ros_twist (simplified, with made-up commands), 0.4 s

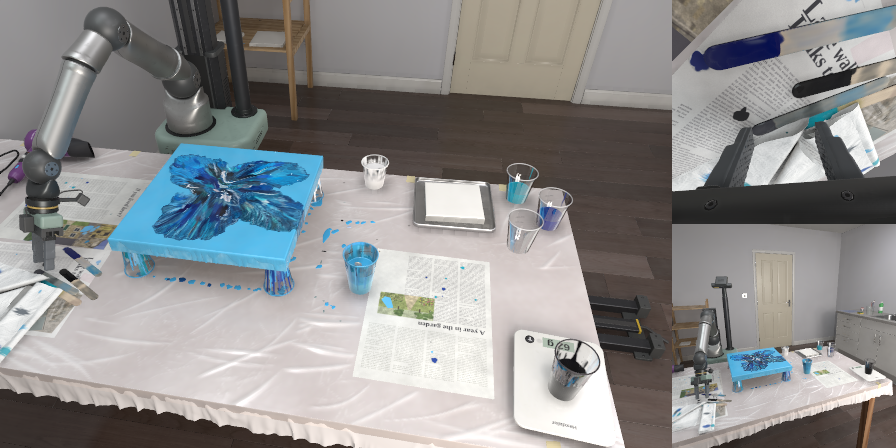R 720 -89 35, 47 -5 -88, 50 84 22, 54. Base. Camera 1466 746 883, -75 -14 -65, -17 99 -1

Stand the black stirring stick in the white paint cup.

twist: {linear: {x: 0.019, y: 0.062, z: 0.001}, angular: {x: 0.89, y: 0.10, z: -0.68}}
gripper: {position: 0.046}
cmd_vel: {linear: {x: 0.000, y: 0.000}, angular: {z: 0.000}}
